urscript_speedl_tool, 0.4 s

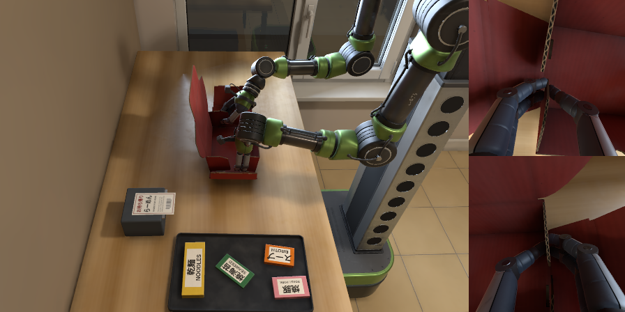R -13 891 1050, -63 78 -2, -5 -1 100, 0, tips 0 -5 143, 12 8 146, -12 8 147. L 47 895 831, -8 100 0, -5 0 100, 0, tips 0 6 144, 12 -7 146, -12 -9 146. Base. Camera 928, 2 72 70, 100 -3 0

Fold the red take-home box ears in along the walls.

speedl(in_tool([-0.001, 0.005, 0.000, 0.01, 0.00, 0.00]), a=5) # right
rq_move(255) # right
set_thumb([0.000, 0.000, 0.000]) # right
set_index([0.000, 0.000, 0.000]) # right
set_middle([0.000, 0.000, 0.000]) # right
speedl(in_tool([0.000, 0.004, -0.001, 0.01, 0.00, 0.00]), a=5) # left
rq_move(255) # left
set_thumb([0.000, 0.000, 0.000]) # left
set_index([0.000, 0.000, 0.000]) # left
set_middle([0.000, 0.000, 0.000]) # left
set_base([0.000, -0.008, -0.001])
